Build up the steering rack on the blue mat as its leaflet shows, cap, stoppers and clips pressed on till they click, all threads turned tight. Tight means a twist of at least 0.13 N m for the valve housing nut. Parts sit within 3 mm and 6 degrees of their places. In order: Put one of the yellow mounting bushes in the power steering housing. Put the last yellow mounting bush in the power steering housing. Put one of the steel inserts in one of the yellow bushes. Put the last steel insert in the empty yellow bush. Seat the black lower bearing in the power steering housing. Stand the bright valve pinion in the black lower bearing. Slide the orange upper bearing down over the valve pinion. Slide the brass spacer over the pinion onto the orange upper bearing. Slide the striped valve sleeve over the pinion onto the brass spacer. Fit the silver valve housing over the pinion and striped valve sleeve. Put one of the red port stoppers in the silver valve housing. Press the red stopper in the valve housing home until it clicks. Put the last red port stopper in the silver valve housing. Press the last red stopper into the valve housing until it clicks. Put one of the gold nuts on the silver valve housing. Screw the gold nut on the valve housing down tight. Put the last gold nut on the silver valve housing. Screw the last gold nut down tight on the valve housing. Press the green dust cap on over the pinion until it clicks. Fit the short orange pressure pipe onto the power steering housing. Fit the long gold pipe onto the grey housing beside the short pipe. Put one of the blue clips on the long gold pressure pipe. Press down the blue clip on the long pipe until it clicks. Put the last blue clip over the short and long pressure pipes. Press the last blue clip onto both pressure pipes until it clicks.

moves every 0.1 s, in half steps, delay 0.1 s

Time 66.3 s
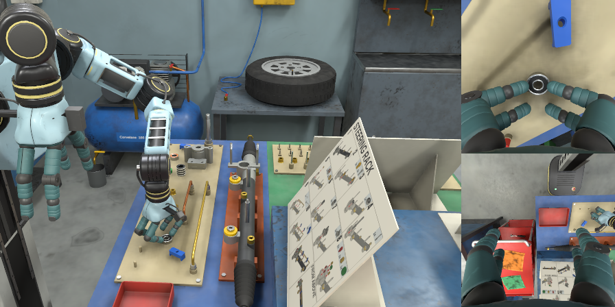C528 R438586385500600500505500600111t519434631i519566631m481566631r481434631e367544361 L455689480500600500432500427022t519519610i519481610m481483610r481517610e443615553

Lt500496497i500505496m500502497r500497497
Li500506497m500502498r500498498
hold
Lt500496499i500506498m500502499r500498499
Lt500495498i500507497m500502499r500498499
Lm500502499r500498499
Lt500494497i500508496m500503498r500497498
hold
L497500503t500493496i500510495m500503498r500497498
L499494504
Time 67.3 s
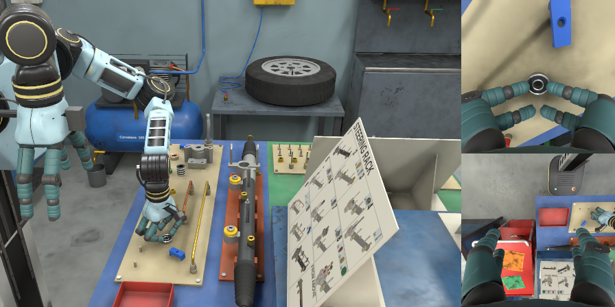C528 R438586385500600500505500600111t519434631i519566631m481566631r481434631e367544361 L455689480500600500432500427020t519518609i519482609m481490605r481510605e443615553

L502476510t500492496i500511494m500503499r500497499
L509452518500502500500i500512493
L524426537500506500500t500491495i500514492m500503499r500497499
L541410558500508500500i500515491m500503499r500497499
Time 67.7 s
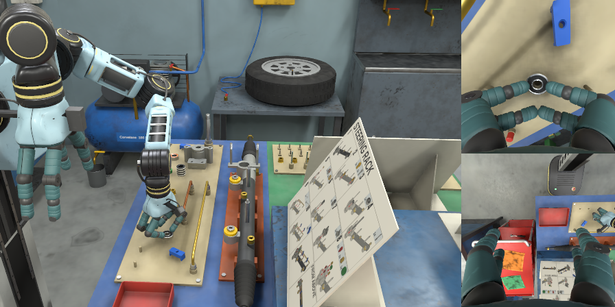C528 R438586385500600500505500600111t519434631i519566631m481566631r481434631e367544361 L456685482500600500432500427020t519517609i519481610m481492604r481507604e443613555

L554406577500512500500
L562408589500514500500
L567412595500514500500
L571418600502514501500
